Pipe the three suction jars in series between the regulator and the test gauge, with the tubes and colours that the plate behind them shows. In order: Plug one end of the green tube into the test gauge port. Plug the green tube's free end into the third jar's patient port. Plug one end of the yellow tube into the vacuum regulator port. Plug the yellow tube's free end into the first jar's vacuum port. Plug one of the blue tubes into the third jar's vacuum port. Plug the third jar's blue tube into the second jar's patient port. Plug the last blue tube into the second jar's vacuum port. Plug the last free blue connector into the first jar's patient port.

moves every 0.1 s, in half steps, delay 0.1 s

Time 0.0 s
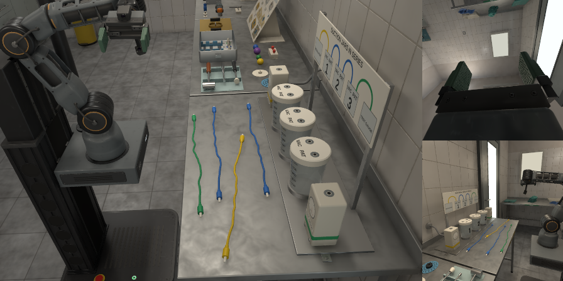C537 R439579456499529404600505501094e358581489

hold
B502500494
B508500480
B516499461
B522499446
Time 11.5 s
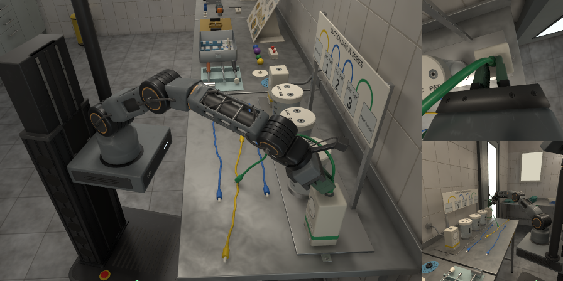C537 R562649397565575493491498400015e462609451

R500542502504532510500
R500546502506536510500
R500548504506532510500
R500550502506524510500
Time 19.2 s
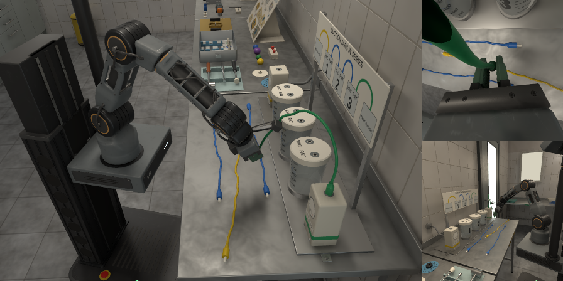C537 R527662446544586527522519404016e440581472

R577422474487506474500
R581434468487506476500
R585454466490504482500
R589472466494504488500
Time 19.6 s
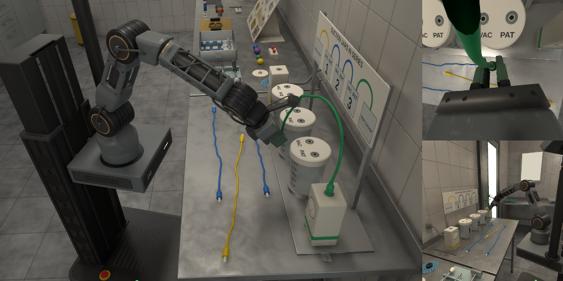C537 R543645440561578515520504402016e442582472

R585494474
R573506482
R554512491500500498500
R536512499
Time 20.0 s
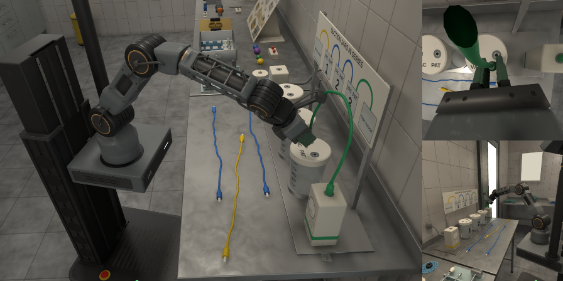C537 R560642434565575512518501402016e454591467

R516506502
hold
R500500498
hold
hold
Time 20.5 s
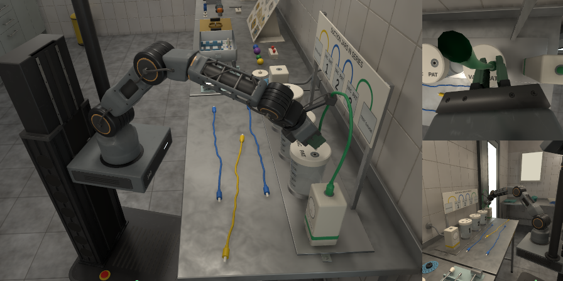C537 R565643434565575512518500402016e458595466

R500506500
R498514500
R498518500
R500518500
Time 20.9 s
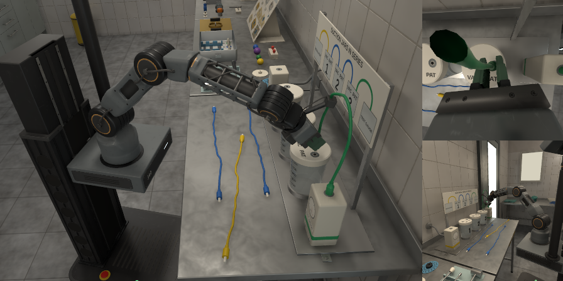C537 R565646434566575512518500402016e458595466

R500518500
R500520500
hold
R500508500
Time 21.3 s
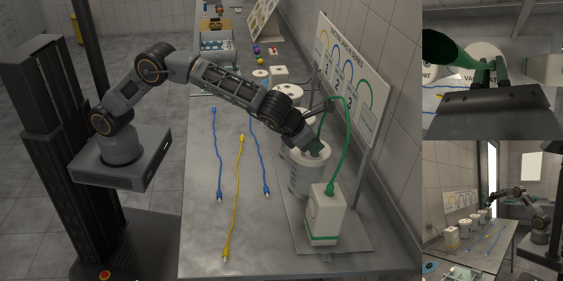C537 R565648434566574512518500402016e459595465

hold
hold
R500518500500500504500
R500530500500498504500
R498538500500488506500
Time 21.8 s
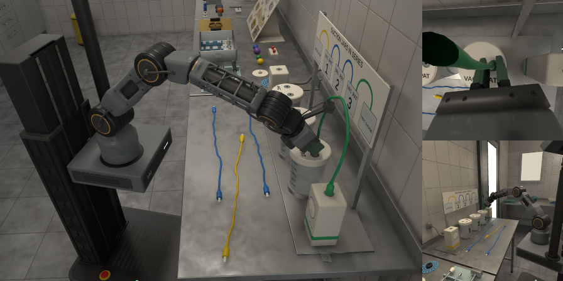C537 R565649434566574512518500402016e459595465

R498538498500478508500
R498542498498468508500
R498546500498464510500
R498548500498466510500
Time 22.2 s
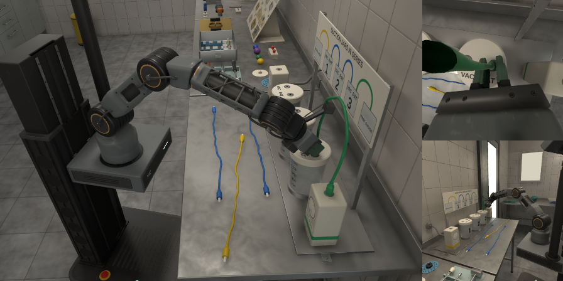C537 R565650434563574523535499406016e461598463

R498550498498474510500
R498552498500496510500
R500554498500522512500
R500550498500536510500
